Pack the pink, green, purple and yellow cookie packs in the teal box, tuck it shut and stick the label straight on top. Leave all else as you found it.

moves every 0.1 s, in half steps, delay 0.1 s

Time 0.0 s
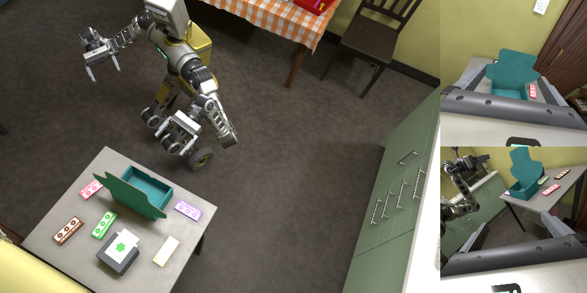C559 R406799512548529417412521457110e390842599 L483773410441524423420494560110e546825455

hold
R499494506
R496482515502500502500
R492464531506500503500
R488444548509500507500
R485432560511500507500
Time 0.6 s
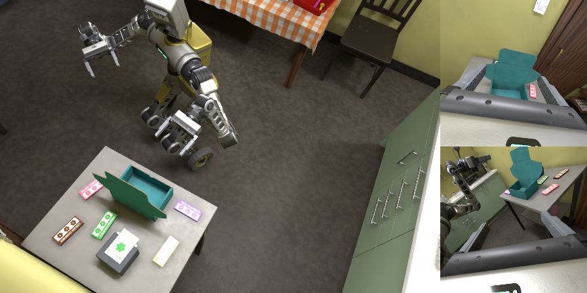C559 R405794517547532418412521457110e387838600 L483773410441524423420494560110e546825455

R486424564511500507500
R486422564
R488420564
R490420564e475446509
R490418564496500497500
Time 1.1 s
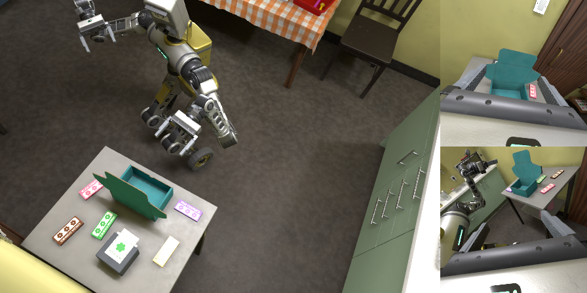C559 R401773534546539420411520459110e376821604 L483773410441524423420494560110e546825455

R489418562491500493500
R491420560489500493500
R494436549489500495500
R496456533493500495500
R498476516496498497500
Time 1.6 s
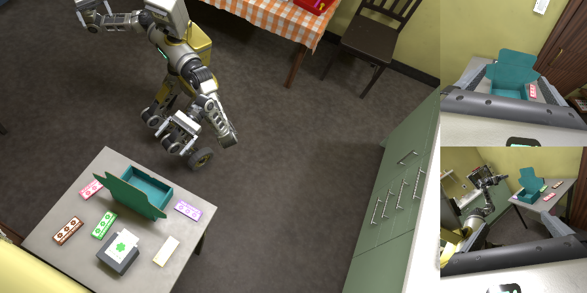C559 R399754549547530417412520457110e372809608 L483773410441524423420494560110e546825455

R499490506
hold
hold
B499500501
B496500508
B491500520
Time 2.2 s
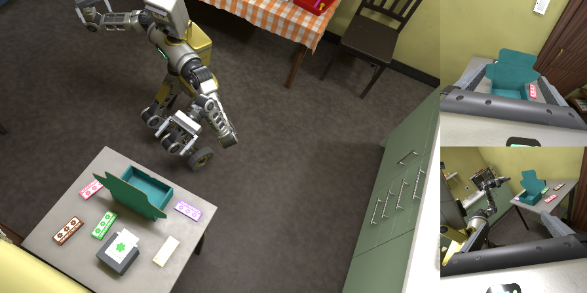C559 R399752550548529417413521456110e372807608 L483773410441524423420494559110e546825455

B484500535
R502500500 L504500502 B478499547
R502500500 B473498558
L502500502 B469498566
L502500500 B467498572
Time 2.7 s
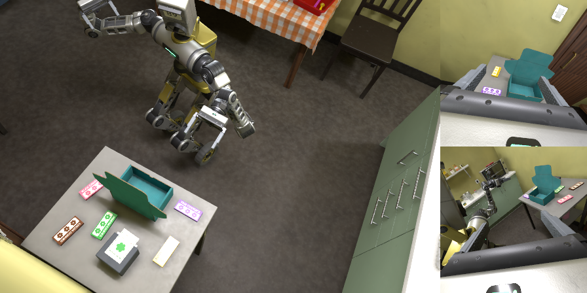C559 R410752543561529426421521443110e374807597 L516773418454524414411494546110e567826470

R502500500 B465498575
B465497575
R500500500 B466497573
B469498568
B473499561
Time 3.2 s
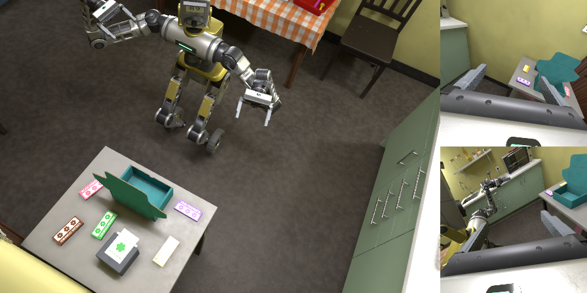C559 R431752536579529446439521423110e382807578 L568773445479524405402494520110e602826508

B477499551
R498500500 B482499539
B488499525
R498500500 L498500496 B495500512
L496500497 B504500507
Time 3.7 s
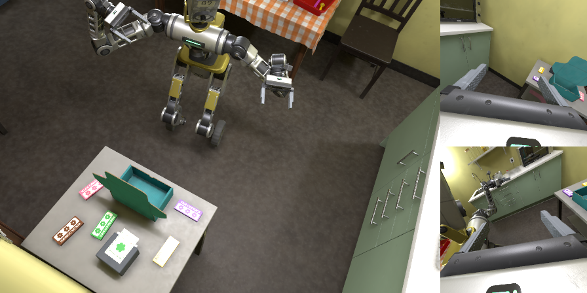C559 R444752534586529458452521415110e389807567 L592773465494524403400494505110e618826536

B515500512
R498502498 B527501524
R500502496 B539502535
L502502498 B549502545
L502502498 B557502552
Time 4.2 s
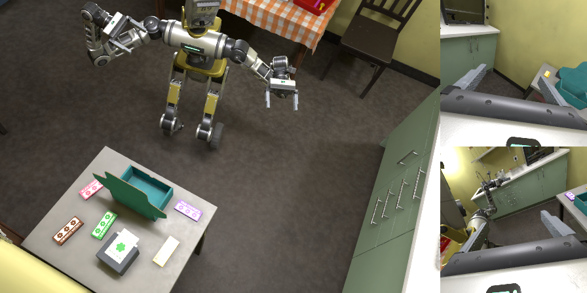C559 R445752517589529465459521411110e388807550 L598773459502524403400494497110e619825534

B562503556
B565504559
B565504560
B563503558
B558503553
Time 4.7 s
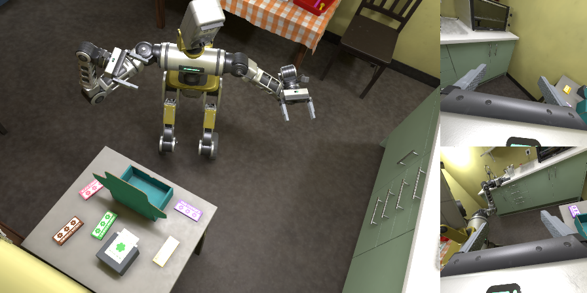C559 R456752471595529485479521405110e393807493 L618773448522524405403494476110e622826526

B551503547
B543502539
B532501529
B520500519
L498498502 B509500508
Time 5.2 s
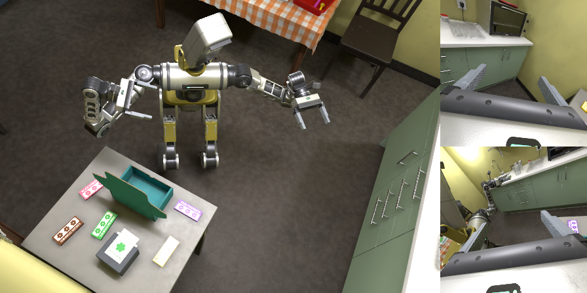C559 R469752441596529499493521402110e405807450 L633773442536524410408494462110e625826520

R498498504 B508500497
L498498500 B518500487
B532499478
L499502492 B545499471
R498502496 B555498465
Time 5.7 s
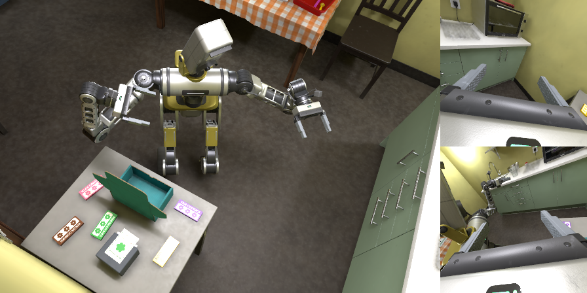C559 R466752433596529496489521403110e404807443 L630773428533524409407494465110e626825509

B561498462
L500502496 B564498460
B563498460
B559498462
B552498466
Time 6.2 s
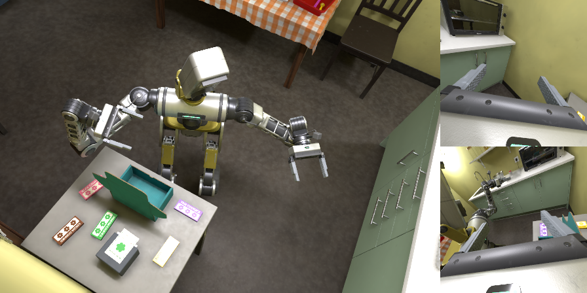C559 R455752406594529482475521405110e395807426 L617773377519524405402494479110e625825460

B542498472
L500498504 B530499480
B517500489
R502498504 L503498506
hold
